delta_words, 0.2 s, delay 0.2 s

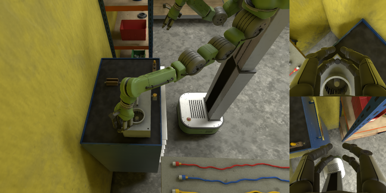R 131 744 1113, -39 91 10, 23 -1 97, 24, tips 18 -20 147, 18 20 147, -18 20 146, -18 -20 147. L -149 780 341, -31 91 -29, -69 0 72, 12, tips 18 14 146, 18 -14 147, -18 -14 147, -18 14 146. Base. Camera 926, -3 83 55, 100 3 0

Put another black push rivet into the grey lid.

R right 0 close 1i500500500m500500500r500500500 L right 2 down 9 near 1 tipaway 1 tipleft 1 open 1t500500500i500500500m500506498r500494498 B500500500
